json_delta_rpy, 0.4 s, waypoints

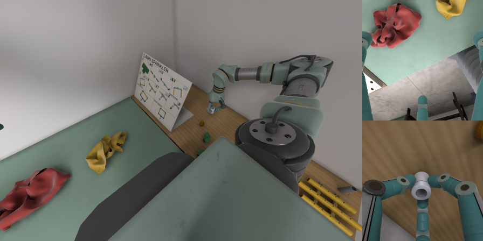R 335 -535 41, 0 0 -100, 86 50 0, 21, tips 0 -20 146, 14 8 146, -17 10 146. L 486 252 368, 0 0 -100, 0 -100 0, 142, tips 0 82 147, 71 -41 147, -71 -41 147. Base. Head -41 53. Camera 81 -51 599, 45 -40 -80, -66 -75 0

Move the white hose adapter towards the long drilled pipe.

{"right": {"position": {"x": -49.8, "y": -5.7, "z": 58.0}, "grip": 0.05, "thumb": {"thumb_x": 0.0, "thumb_y": 13.1, "thumb_z": -6.3}, "index": {"index_x": -16.5, "index_y": -9.5, "index_z": -9.6}, "middle": {"middle_x": 16.1, "middle_y": -8.7, "middle_z": -9.1}}, "left": {"position": {"x": -0.4, "y": 0.2, "z": 0.2}, "rotation": {"roll": -0.1, "pitch": -0.1, "yaw": 0.0}}, "base": {"forward": -0.1, "left": 0.0, "turn_left": 0.0}}
